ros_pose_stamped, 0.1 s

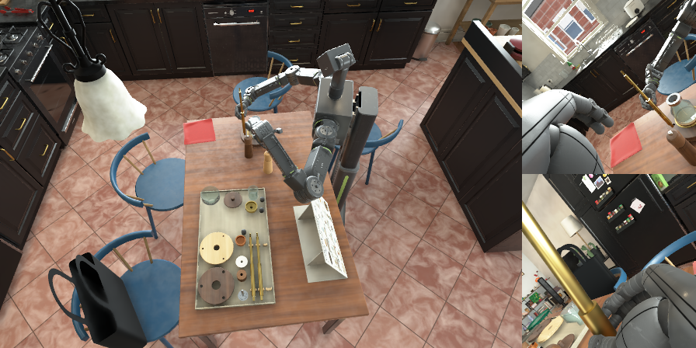R 550 -129 187, -41 90 -14, 91 42 4, 13, tips 13 26 104, 18 52 105, 4 52 106, -11 50 102, -23 49 92. L 384 259 487, 13 -22 -97, -48 84 -26, 67, tips 13 1 105, 20 -79 105, 6 -79 105, -9 -34 55, -18 -33 50. Base. Camera 170 1207 1516, 11 -57 -81, -98 -19 0
right_pose: {position: {x: 0.5500, y: -0.1291, z: 0.1869}, orientation: {x: -0.395, y: -0.643, z: -0.366, w: 0.545}}
right_gripper: {position: 0.0135}
right_thumb: {thumb_x: 0.0129, thumb_y: 0.0259, thumb_z: 0.1040}
right_index: {index_x: 0.0176, index_y: 0.0516, index_z: 0.1049}
right_middle: {middle_x: 0.0036, middle_y: 0.0524, middle_z: 0.1059}
right_ring: {ring_x: -0.0106, ring_y: 0.0497, ring_z: 0.1025}
right_little: {little_x: -0.0235, little_y: 0.0491, little_z: 0.0920}
left_pose: {position: {x: 0.3836, y: 0.2594, z: 0.4866}, orientation: {x: -0.257, y: 0.958, z: -0.125, w: 0.033}}
left_gripper: {position: 0.0671}
left_thumb: {thumb_x: 0.0127, thumb_y: 0.0008, thumb_z: 0.1045}
left_index: {index_x: 0.0195, index_y: -0.0787, index_z: 0.1053}
left_middle: {middle_x: 0.0058, middle_y: -0.0793, middle_z: 0.1048}
left_ring: {ring_x: -0.0087, ring_y: -0.0342, ring_z: 0.0551}
left_little: {little_x: -0.0182, little_y: -0.0330, little_z: 0.0497}
base: {forward: 0.0000, left: 0.0000, turn_left: 0.000}

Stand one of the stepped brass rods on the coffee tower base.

right_pose: {position: {x: 0.5468, y: -0.1301, z: 0.1857}, orientation: {x: -0.392, y: -0.672, z: -0.345, w: 0.526}}
right_gripper: {position: 0.0000}
right_thumb: {thumb_x: 0.0136, thumb_y: 0.0421, thumb_z: 0.0982}
right_index: {index_x: 0.0173, index_y: 0.0405, index_z: 0.1013}
right_middle: {middle_x: 0.0037, middle_y: 0.0495, middle_z: 0.1051}
right_ring: {ring_x: -0.0099, ring_y: 0.0473, ring_z: 0.1016}
right_little: {little_x: -0.0233, little_y: 0.0488, little_z: 0.0920}
left_pose: {position: {x: 0.3835, y: 0.2593, z: 0.4866}, orientation: {x: -0.257, y: 0.958, z: -0.125, w: 0.033}}
left_gripper: {position: 0.0668}
left_thumb: {thumb_x: 0.0127, thumb_y: 0.0010, thumb_z: 0.1045}
left_index: {index_x: 0.0194, index_y: -0.0786, index_z: 0.1053}
left_middle: {middle_x: 0.0058, middle_y: -0.0794, middle_z: 0.1049}
left_ring: {ring_x: -0.0087, ring_y: -0.0342, ring_z: 0.0552}
left_little: {little_x: -0.0181, little_y: -0.0331, little_z: 0.0496}
base: {forward: -0.0001, left: 0.0001, turn_left: 0.000}
